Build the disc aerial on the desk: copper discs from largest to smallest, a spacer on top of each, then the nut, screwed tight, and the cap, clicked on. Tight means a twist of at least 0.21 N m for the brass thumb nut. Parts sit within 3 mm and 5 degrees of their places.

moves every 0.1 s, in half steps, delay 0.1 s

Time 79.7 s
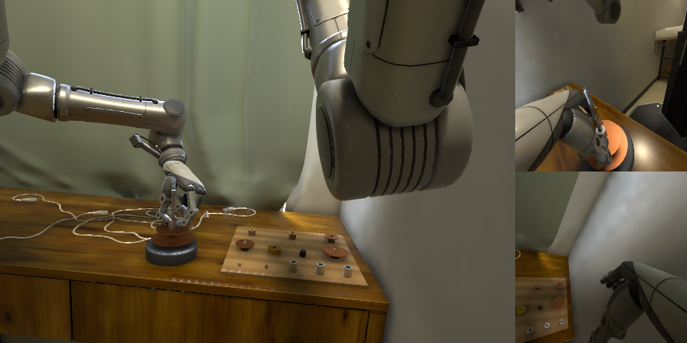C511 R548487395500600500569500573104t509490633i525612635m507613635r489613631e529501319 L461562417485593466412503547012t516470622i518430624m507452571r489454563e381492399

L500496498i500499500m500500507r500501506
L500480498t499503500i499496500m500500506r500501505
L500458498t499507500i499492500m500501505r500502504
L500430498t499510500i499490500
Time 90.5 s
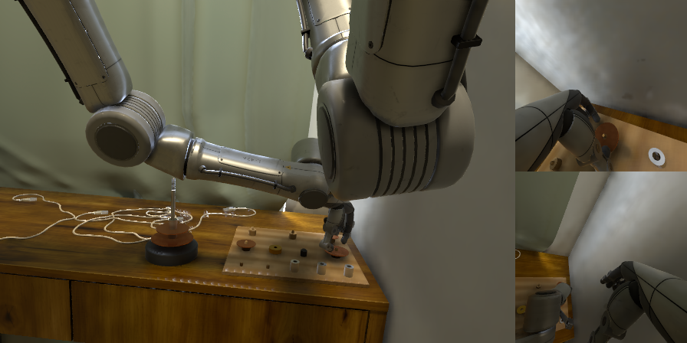C511 R548487395500600500569500573104t509490633i525612635m507613635r489613631e529501319 L553569426505600498435502424034t514484625i516414627m507453580r489457571e448508386

L475470514491490487500t499507504
L477476514491490487500t500501501
L483484508493492491500
L490490503496496496500
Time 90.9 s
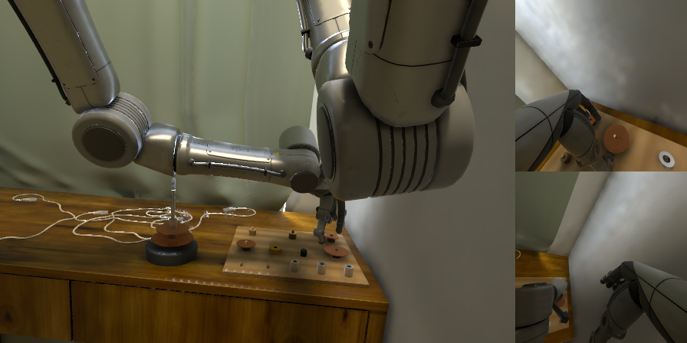C511 R548487395500600500569500573104t509490633i525612635m507613635r489613631e528501319 L549564428514599493440503420043t512490631i516409632m507453580r489457571e441510387

Lt500500499
L500498498500500500500
hold
hold
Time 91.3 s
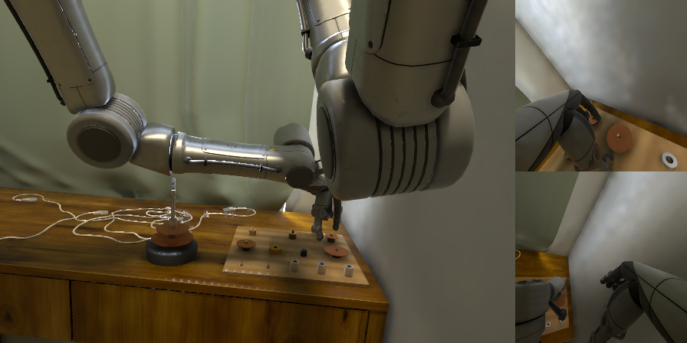C511 R548487395500600500569500573104t509490633i525612635m507613635r489613631e529501319 L548563429515598491441502419042t512489630i516409632m507453580r489457571e441510387

hold
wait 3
L513510489
L524522480e528498493
L522528482
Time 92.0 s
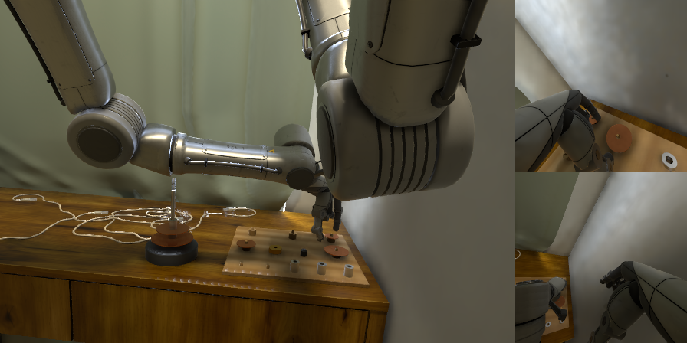C511 R548487395500600500569500573104t509490633i525612635m507613635r489613631e529501319 L550565427515598491441502419042t512489630i516409632m507453580r489457571e443510386

L517528488
L507526491
L500524496
L498514496
